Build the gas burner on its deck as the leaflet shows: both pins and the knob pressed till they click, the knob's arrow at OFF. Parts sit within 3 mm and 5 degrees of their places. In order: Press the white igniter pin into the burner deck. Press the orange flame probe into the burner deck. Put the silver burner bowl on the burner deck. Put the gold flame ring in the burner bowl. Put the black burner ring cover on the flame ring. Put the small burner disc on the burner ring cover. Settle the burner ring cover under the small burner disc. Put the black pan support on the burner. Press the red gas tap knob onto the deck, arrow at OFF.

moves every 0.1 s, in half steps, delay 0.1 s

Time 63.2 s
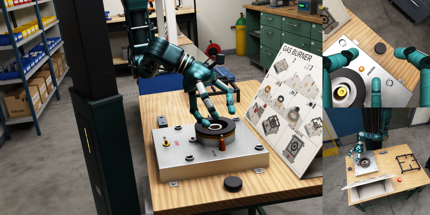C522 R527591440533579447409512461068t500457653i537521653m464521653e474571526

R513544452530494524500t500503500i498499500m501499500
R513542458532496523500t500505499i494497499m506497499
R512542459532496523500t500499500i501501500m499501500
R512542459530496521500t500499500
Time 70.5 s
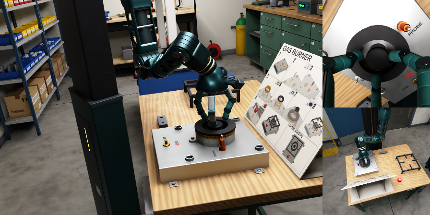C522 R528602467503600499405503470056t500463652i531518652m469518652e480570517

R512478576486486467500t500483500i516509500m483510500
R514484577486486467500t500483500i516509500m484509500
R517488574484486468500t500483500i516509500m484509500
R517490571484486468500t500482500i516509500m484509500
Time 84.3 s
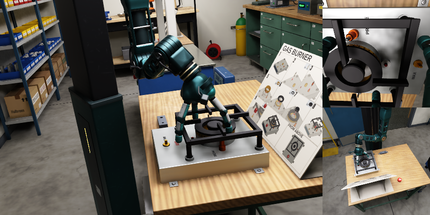C522 R516605456503600500408503540147t500420652i573542653m429541652e476571521

R500486500
R500462500
R508446514497498494500t500504500i496498500m505497500
R524446538492494483500m504498500
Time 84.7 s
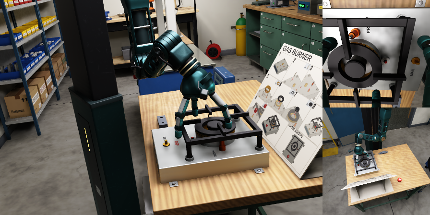C522 R516600456504600500408503540146t500420652i572542653m430540653e477571520

R537456561487490474500t500509500i492496500m504498500
R545466573483488470500t500502500i491495500m504498500
R549476577482486468500t500506500i491495499m508495500
R552482574482484468500t500507500i492496499m504498500
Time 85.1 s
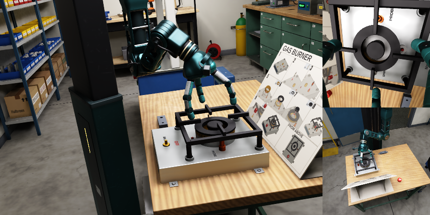C522 R525591469522597490408524532128t500427652i562536653m437536653e473571530

R553486573482484468500t500508500i491495500m506496500
R555488572482484468500t500507500i496497500
R559490573482484468500t500506500i495497500m508495500
R563492575483482470500t500506500i496498500m510494500
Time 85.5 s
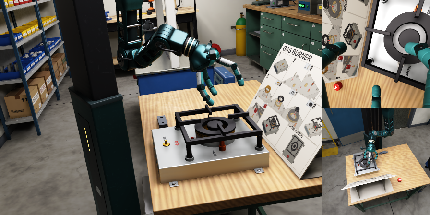C522 R537588483544588481413547516110t500437652i554531653m444532653e461568546

R567496579484478471500t500507500i492495500m510494500
R572500581487474474500t500507500i491495500m509495500
R574504581491472478500t500507500i490494500m510494500
R574506584495468486500t500506500i496497500m504498500
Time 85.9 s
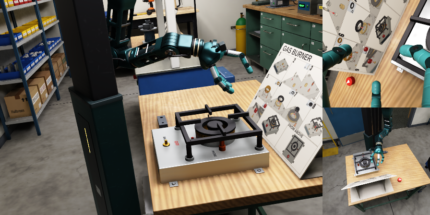C522 R552587500563576481423563497088t500446652i545526652m456526653e447565545

R567510591499468493500t500506500i494496500m506496500
R557514597503468497500t500510500
R544518604504470502500t500511500m504497500
R532520606504474507500t500505500i496497500m505497500
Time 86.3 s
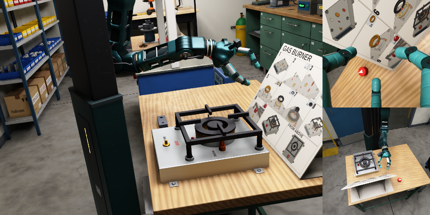C522 R565589519569572495428567480072t500456652i539522652m462522653e448567535

R525522610502478511500t500503500i496497500
R522526610501480513500t500506499i492495499m508496498
R521532606501482516500t500502500i498499500m501500500
R523538601502482523500
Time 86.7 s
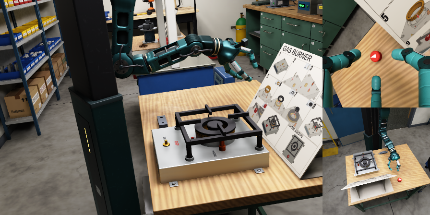C522 R570594541563577505427561469057t500463652i532519652m469518652e455569526

R529546585500484530500
R540550556499486534500
R546552520497488538500
R550552489497492538500
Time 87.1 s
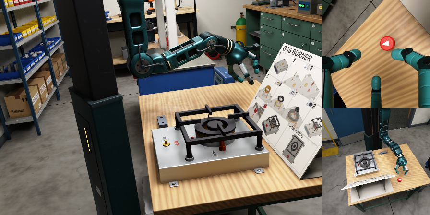C522 R577604557544589511419544461061t500462652i534519652m466519653e471571527

R545552475499494534500
R535554473497496527500
R521542481498498515500
R507520490
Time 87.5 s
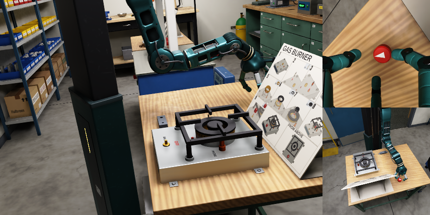C522 R585616552522597510413524457061t500462652i534519652m466519653e490569530

R500502497500500500500
R500498500500500500500
hold
hold
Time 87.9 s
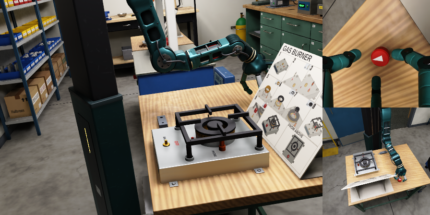C522 R585617551521597510413523457061t500462652i534519652m466519653e492569530

R497514500499500501500
R496526501498502504500
R496532501498502504500
R500530500
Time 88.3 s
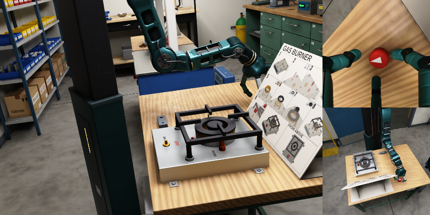C522 R585621551519598509412521457061t500462652i534519652m466519653e492569530

R499528499
R499524499
R499520499
R500514500
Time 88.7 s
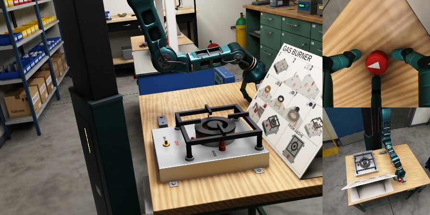C522 R584626551519598509412521457061t500462652i534519652m466519653e493569530

hold
hold
Rt500503500i498499500m502499500
Rt500505500i496498500m504497500
Rt500505500
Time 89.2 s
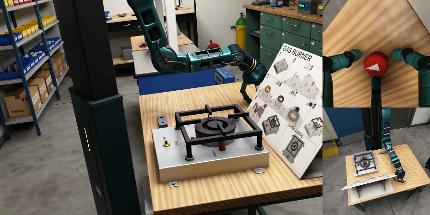C522 R584627551519598509412521457060t500462652i534519652m467519653e493569530

Rt500505500i496498500m504497500
R500502500t500505500i496498500m504498500
Rt500505500i496498500m504498500
Rt500505500i496498500m504498500
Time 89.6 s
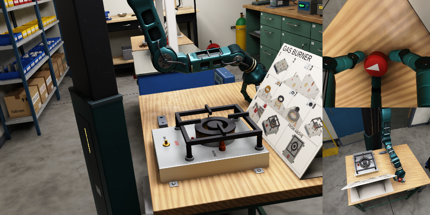C522 R584627551519598509412521457048t500469652i529517652m472516652e493569530

Rt500505500i496498500m504498500
Rt500505500i496498500m504498500
Rt500499500i496498500m499500500
Rt500506497i492496497m508495497
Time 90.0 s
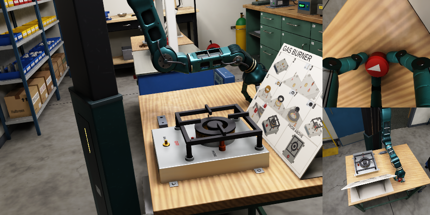C522 R584627551519598509412521457039t500474653i525514653m475514653e493569530

Rt500519491i477487488m523486488
Rt500529485i467481478m535480478
Rt500523489i473484484m528483483
Rm528484484
